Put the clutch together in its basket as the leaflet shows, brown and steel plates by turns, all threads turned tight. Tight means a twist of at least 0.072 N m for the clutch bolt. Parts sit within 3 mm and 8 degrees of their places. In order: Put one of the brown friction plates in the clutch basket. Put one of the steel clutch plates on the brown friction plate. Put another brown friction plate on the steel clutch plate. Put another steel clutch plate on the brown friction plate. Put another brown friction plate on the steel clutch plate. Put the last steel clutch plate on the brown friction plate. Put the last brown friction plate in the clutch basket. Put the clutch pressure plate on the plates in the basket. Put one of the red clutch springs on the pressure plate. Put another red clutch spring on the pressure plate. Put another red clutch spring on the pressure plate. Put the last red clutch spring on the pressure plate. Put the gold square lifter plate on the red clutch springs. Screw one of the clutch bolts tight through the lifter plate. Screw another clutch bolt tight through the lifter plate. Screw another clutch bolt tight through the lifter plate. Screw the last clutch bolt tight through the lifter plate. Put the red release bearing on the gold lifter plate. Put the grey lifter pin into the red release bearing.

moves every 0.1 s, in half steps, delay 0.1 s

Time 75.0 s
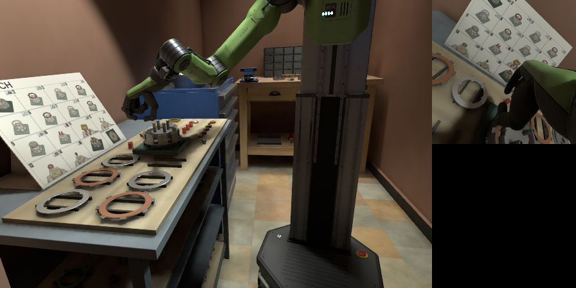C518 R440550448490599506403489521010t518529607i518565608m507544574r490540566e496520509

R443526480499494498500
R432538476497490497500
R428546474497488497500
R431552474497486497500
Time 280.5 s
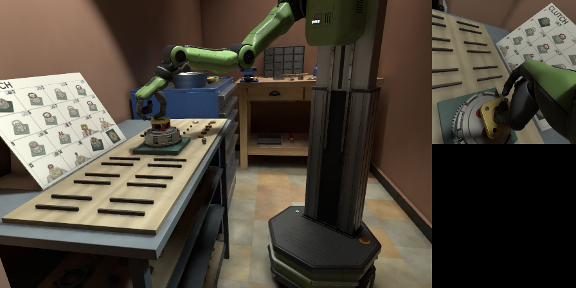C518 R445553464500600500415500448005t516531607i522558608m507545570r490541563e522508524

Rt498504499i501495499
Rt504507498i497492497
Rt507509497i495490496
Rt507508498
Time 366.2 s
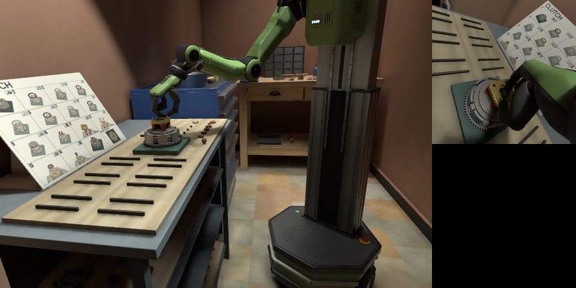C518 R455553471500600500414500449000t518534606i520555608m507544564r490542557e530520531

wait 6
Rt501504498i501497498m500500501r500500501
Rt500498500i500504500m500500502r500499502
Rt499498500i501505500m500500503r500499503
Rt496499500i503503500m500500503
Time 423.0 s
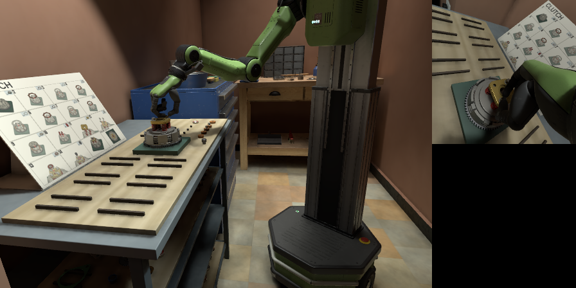C518 R455553471500600500414500449003t519533606i519557608m506545570r490542562e530520531

Rt491501500i507499500
Rt491502500i508497500
Rt494503500i504496500
Rt500505499i499494498
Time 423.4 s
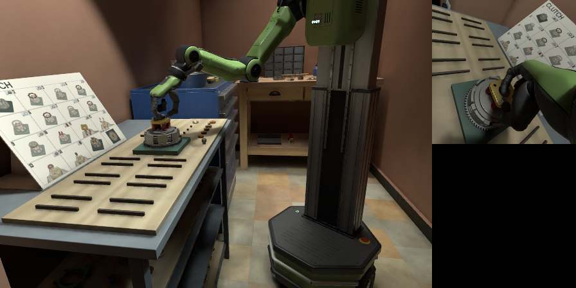C518 R455553471500600500414500449003t511533606i526558608m506545570r490542562e530520531

Rt505508498i495491497
Rt507510497i495490496
Rt507507497i496493497
hold
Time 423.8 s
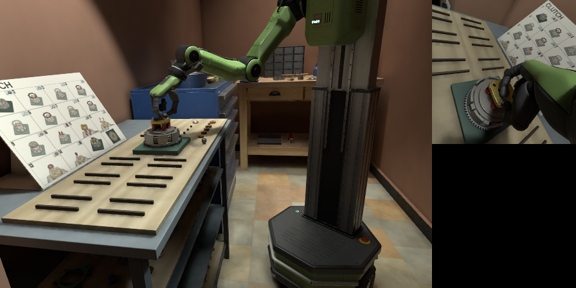C518 R455553471500600500414500449000t511536607i525552608m506545570r490542562e530520531

Rt507508496
Rt507508496i498493496
hold
Rt507509495i499493495
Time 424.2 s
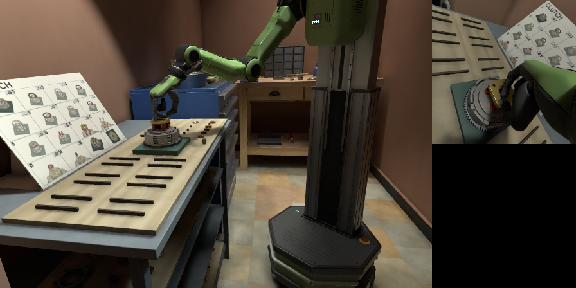C518 R455553471500600500414500449000t513535607i522554609m506545570r490542562e530520531

Rt507509495
hold
hold
Rt504500499i499502499
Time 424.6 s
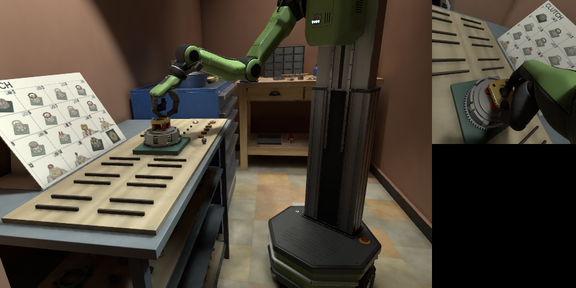C518 R455553471500600500414500449000t516534607i520554609m506545570r490542562e530520531

Rt504498499i498505499
hold
Rt498498500i502503500
Rt493500500i506500500
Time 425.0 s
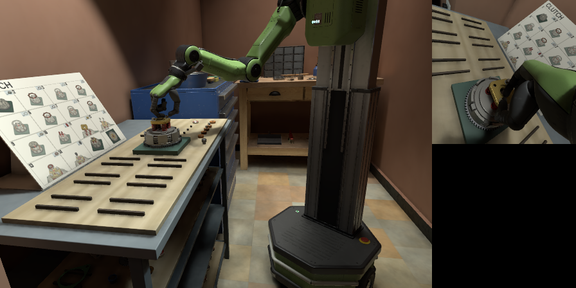C518 R455553471500600500414500449004t519533606i518559608m506545570r490542562e530520531

Rt491501500i509497500
Rt492503500i506496500
Rt497504499i501495499
Rt503507498i496492497
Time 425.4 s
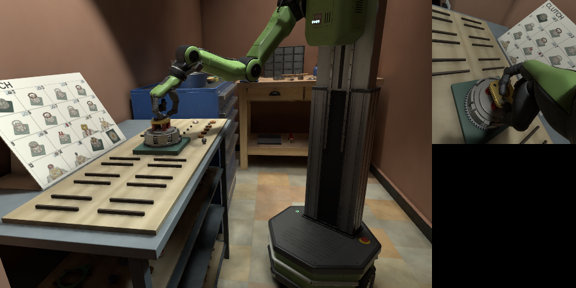C518 R455553471500600500414500449001t509534606i527556608m506545570r490542562e530520531

Rt507510497i495490496
Rt508508498i496493497
hold
hold
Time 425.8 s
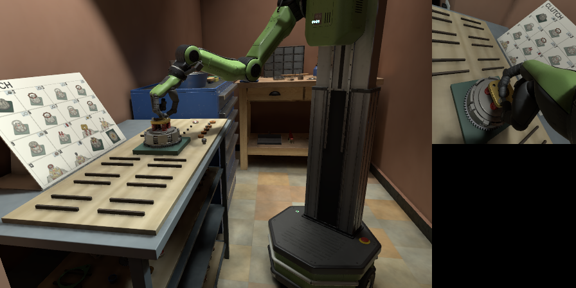C518 R455553471500600500414500449000t511536607i525552608m506545570r490542562e530520531

Rt507508496
Rt507508495i497493495
Rt508508495
Ri497493495
hold
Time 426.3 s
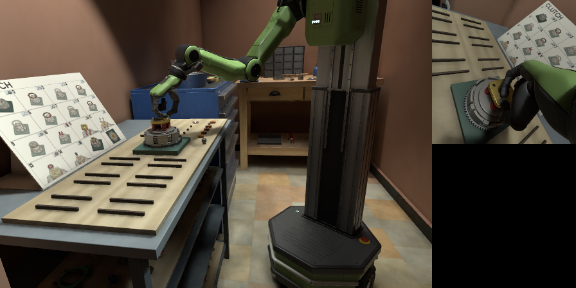C518 R455553471500600500414500449000t514535607i523553608m506545570r490542562e530520531

Rt506509495
Rt503500499i498501499
Rt503499499i498504499
Rt502497500i498505500
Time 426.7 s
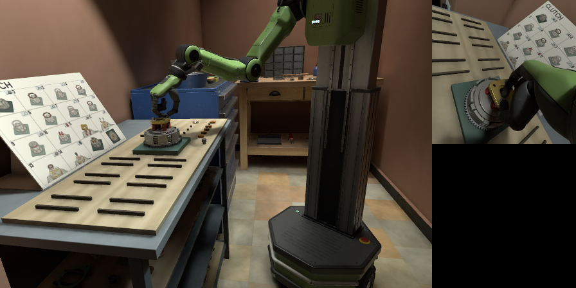C518 R455553471500600500414500449000t517535606i520555609m506545570r490542562e530520531

Rt500498500i501504500
Rt496499500i505501500
Rt492501500i508498500
Rt491502500i507497500
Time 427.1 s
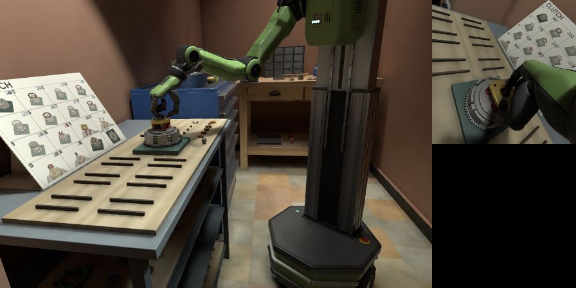C518 R455553471500600500414500449005t517532606i521560608m506545570r490542562e530520531

Rt495503500i503496500
Rt501506499i498493498
Rt506509498i495490497
Rt507510497i495491496
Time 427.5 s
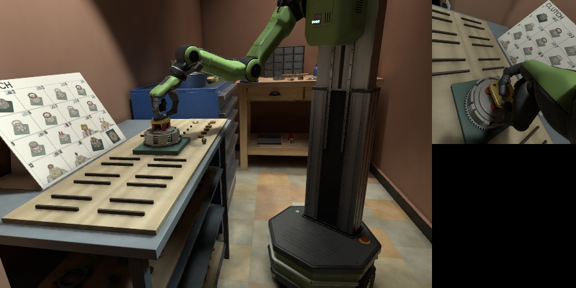C518 R455553471500600500414500449000t510535606i526554608m506545570r490542562e530520531

Rt507508497
hold
Rt507508496i496493495
Rt507508495
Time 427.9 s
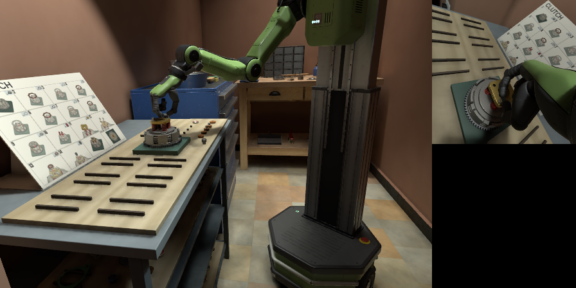C518 R455553471500600500414500449000t512536607i525553608m506545570r490542562e530520531

Rt508508495
Ri498493495
Rt507509495
hold
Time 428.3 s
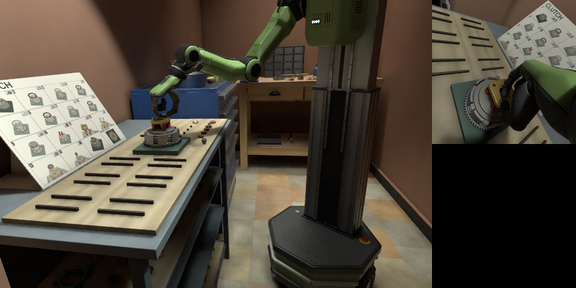C518 R455553471500600500414500449000t515535607i520554609m506545570r490542562e530520531

hold
Rt503506497i501495497
Rt503501499i500501499
Rt503498499i499505499
hold
Rt501498500
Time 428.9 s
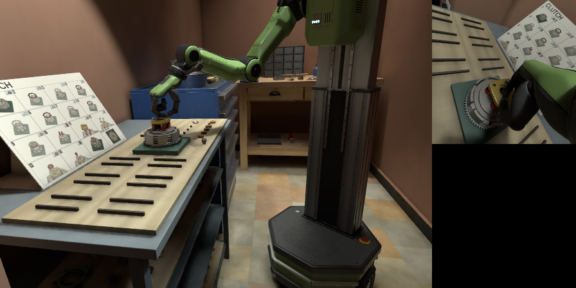C518 R455553471500600500414500449002t518534606i519556608m506545570r490542562e530520531

Ri500501500
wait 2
Rt499500501i500502500m500500502r500499502
Rt499499501i500503500r500499504
Rt498499501m500500502
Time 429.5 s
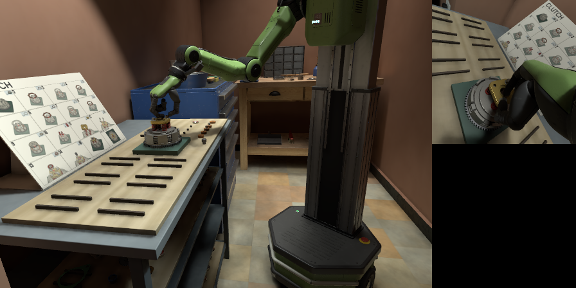C518 R455553471500600500414500449006t519532606i518561608m506545571r490541564e530520531

Rt499500500i500495500m500499503
Ri500495500
Ri500495500
Ri501495500
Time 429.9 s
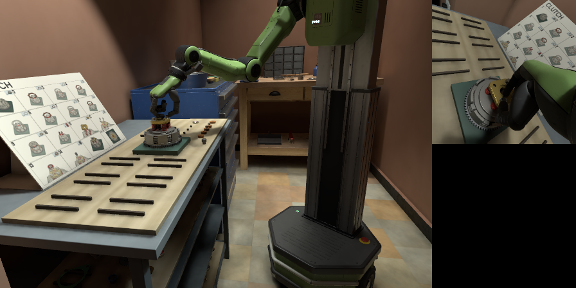C518 R455553471500600500414500449004t517532606i518558608m506544574r490541566e530520531

Ri501495500
Ri501495500
Rt500503499i500498498r500500499
Rt501506498i501496497m500500497r500500497
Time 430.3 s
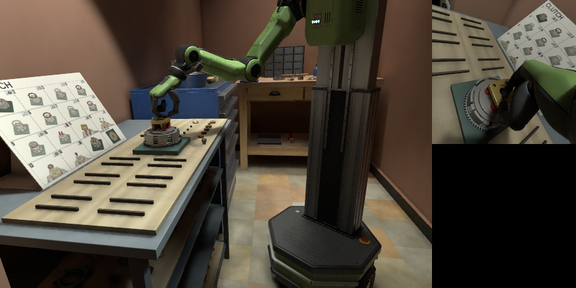C518 R455553471500600500414500449002t517532606i519554609m506544574r490541566e530520531

Rt501508496i501494495
Rt501505497i501495496m500500497r500500497
Rt500502499i500496497m500500497r500500497
Rt500501499m500500497
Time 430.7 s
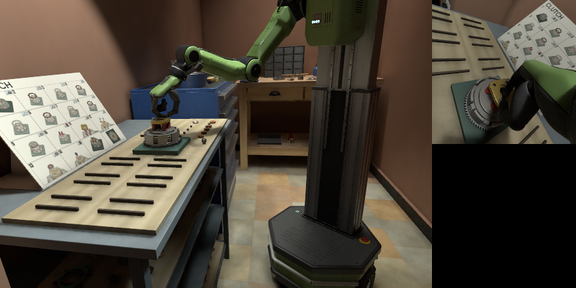C518 R455553471500600500414500449000t518534606i519555608m506544571r490541562e530520531

Ri500497498m500500497r500500497
Rm500500497
Ri501497498m500500497r500501498
hold
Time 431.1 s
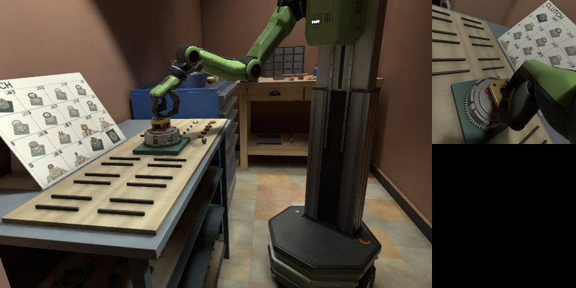C518 R455553471500600500414500449000t518534606i519555608m506544567r490541559e530521531

hold
Rt500502499i500496498
hold
Rt500501499m500501500r500501499
hold
hold
Ri501497498
Rr500499501
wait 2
Rt501505498m500500501
Rt500498500i500504500m500500502r500500501
Rt499498500i501505500m500500503r500500502
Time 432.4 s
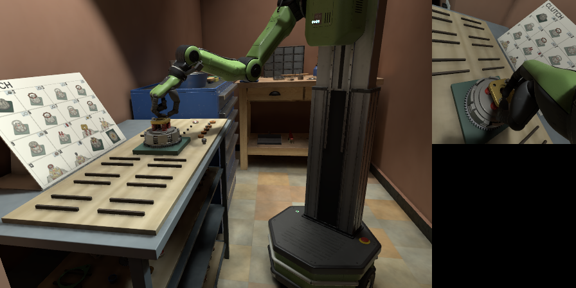C518 R455553471500600500414500449001t517534606i519555608m506545566r490542558e530520531

Rt497498500i504504500m500500503r500500503
Rt494500500i506500500
Rt493502500i507497500m500500502r500500502
Ri504496500
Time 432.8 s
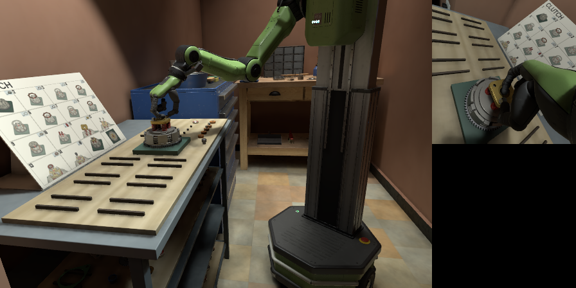C518 R455553471500600500414500449005t513532606i524559608m506545569r490542561e530520531

Rt499504499i500494499m500500502r500500501
Rt504508498i496492497r500500501
Rt506510497i494490496
Rt507508498i496493497r500500501
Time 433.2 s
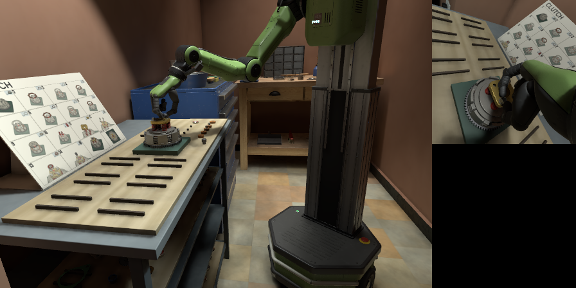C518 R455553471500600500414500449000t511535606i525552607m506545571r490542563e530520531

hold
Rt507508496i497493495m500500501
hold
Rt506508495
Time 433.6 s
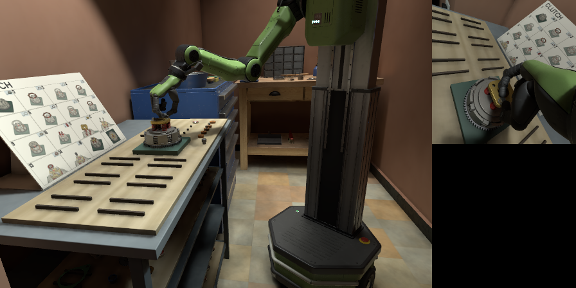C518 R455553471500600500414500449000t513535607i525553608m506545572r490542564e530520531

Rt507508495i496493495
hold
hold
Rt505509495i499492495r500500501
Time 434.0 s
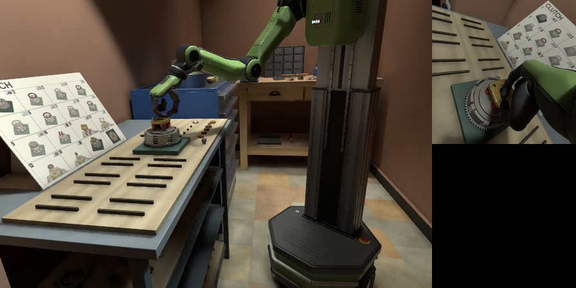C518 R455553471500600500414500449000t515535606i521554609m506545572r490542564e530520531

Rt503499499i498501499
Rt503498499i499504499
Rt502497499i500505499
Rt499498500i502504500
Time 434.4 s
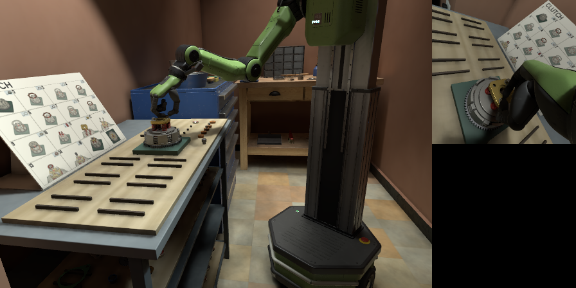C518 R455553471500600500414500449003t518533605i519557608m506545572r490542564e530520531

Rt494500500i505501500
Rt492501500i508498500
Rt492502500i507497500
Rt497503500i502495499
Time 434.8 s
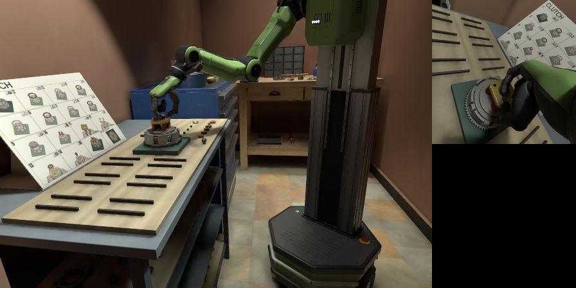C518 R455553471500600500414500449004t511533605i526558608m506545572r490542564e530520531

Rt502506499i497492498
Rt506509498i494490497
Rt507508498i495492497
Ri497493496
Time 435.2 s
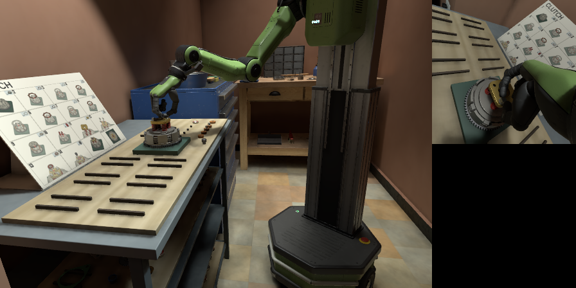C518 R455553471500600500414500449000t511535606i524553608m506545572r490542564e530520531

Rt507508497i499494496
Rt506508496i498493496
Rt506508496i496493495
Rt507508495
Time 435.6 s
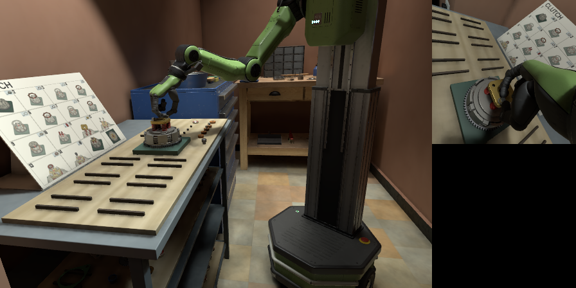C518 R455553471500600500414500449000t513535607i523553609m506545572r490542564e530520531

Ri499493495
Rt507509495
hold
Rt503499499i499501499
Ri499503499
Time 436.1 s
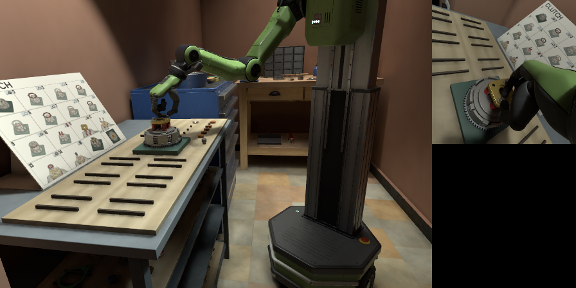C518 R455553471500600500414500449000t516535606i520554609m506545572r490542564e530520531

Rt502497500i498505500
Rt500498500i501504500
Rt496499500i504502500
Rt492501500i507499500
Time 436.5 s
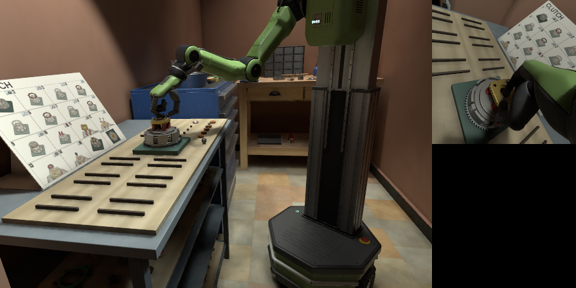C518 R455553471500600500414500449005t518532606i519559608m506545572r490542564e530520531

Rt491502500i507497500
Rt495503500i504496500
Rt500505499i499494498
Rt505508498i495491497
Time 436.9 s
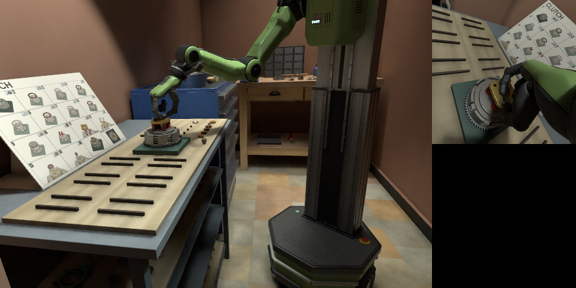C518 R455553471500600500414500449002t509534606i527557608m506545572r490542564e530520531

Rt507509497i495490496
Rt508507498i497493497
Ri496493496
Rt507507496
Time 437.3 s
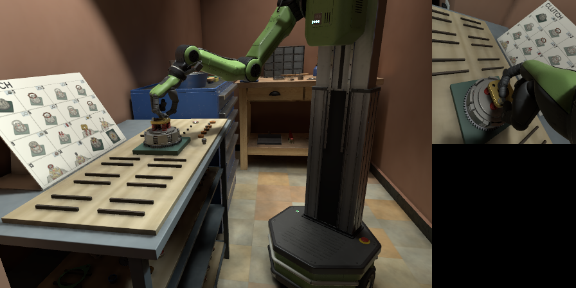C518 R454553471500600500414500449000t511536606i526552608m506545572r490542564e530520531

Rt508507496
Ri497493495
Rt509507495
hold
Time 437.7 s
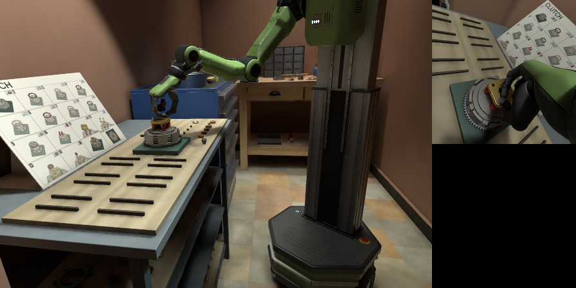C518 R454553472500600500414500449000t512536607i521553608m506545572r490542564e530520531

Rt508508495i501494496
Rt508508496
R506500495t506506497i501496497
Rt506501498i500502499
Rt506497499i499506500
Rt505496500i499506501
Ri500504501
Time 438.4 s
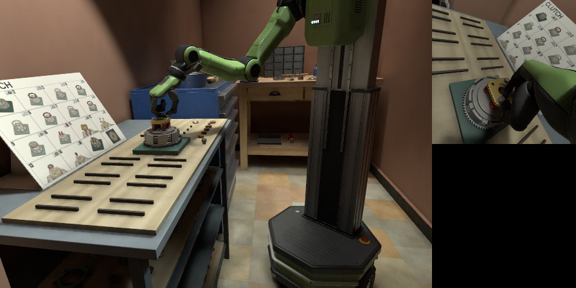C518 R454553472500600500414500449000t513535605i519556607m506545572r490542564e530520531

hold
hold
hold
R500500503i500502500m500500501
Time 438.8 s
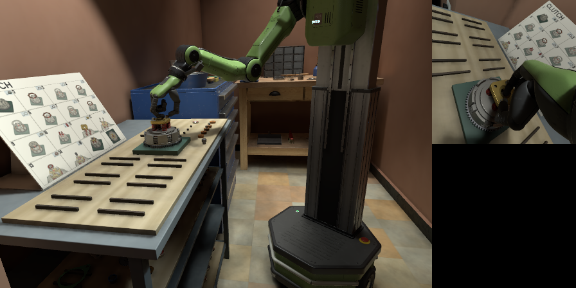C518 R455553471500600500414500449006t518532606i519560608m506545572r490542564e530520531

Ri499503500m500499502r500499501
Rr500499502
R499500498501496502500
R499500498507488505500
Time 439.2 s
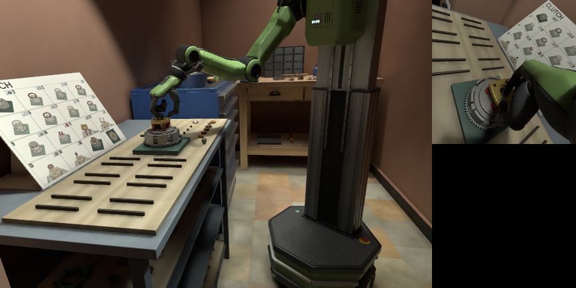C518 R455553471500600500414500449007t518532606i518562608m506544574r490541566e530520531

R500498497511482507500
R503498497512478508500t499500501
R503500497515474511500
R502500499513472512500
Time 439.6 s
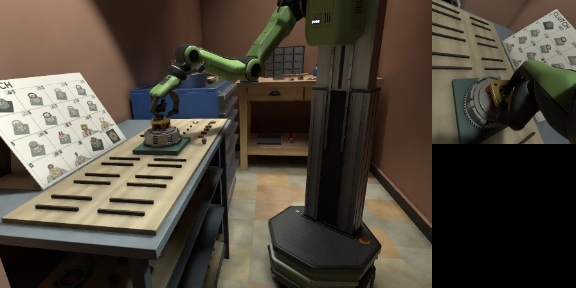C518 R455553471495600506421500439007t518532606i518563608m506544574r490541566e530520530

R502500499513474512500
R503500497513474512500
R503500497512476514500
R502500499509480513500
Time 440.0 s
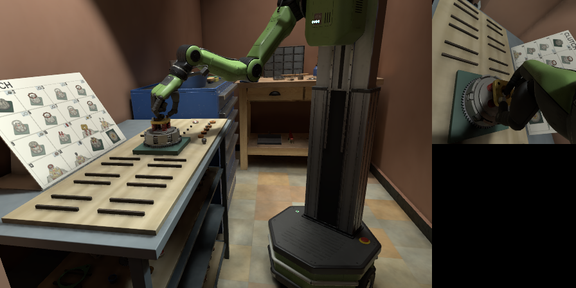C518 R454553471484598515435500424007t517531607i518563608m506544574r490541566e531521530

R502500499506484510500
R500498500504492505500
hold
hold
